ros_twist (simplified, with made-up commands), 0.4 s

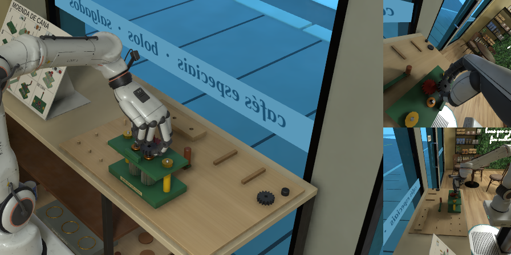R 491 -24 178, 0 0 -100, 25 -97 0, 36, tips 21 36 176, 34 93 178, 9 94 178, -15 60 80, -31 59 72. Base. Camera -379 -1063 1176, 58 58 -57, 73 -68 5

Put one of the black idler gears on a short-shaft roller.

twist: {linear: {x: 0.001, y: -0.001, z: -0.020}, angular: {x: 0.00, y: 0.00, z: 0.00}}
gripper: {position: 0.021}
thumb: {thumb_x: 0.003, thumb_y: 0.002, thumb_z: -0.002}
index: {index_x: 0.000, index_y: 0.000, index_z: 0.000}
middle: {middle_x: -0.001, middle_y: -0.004, middle_z: -0.002}
ring: {ring_x: 0.001, ring_y: 0.002, ring_z: -0.002}
little: {little_x: 0.000, little_y: 0.000, little_z: 0.000}
cmd_vel: {linear: {x: 0.000, y: 0.000}, angular: {z: 0.000}}
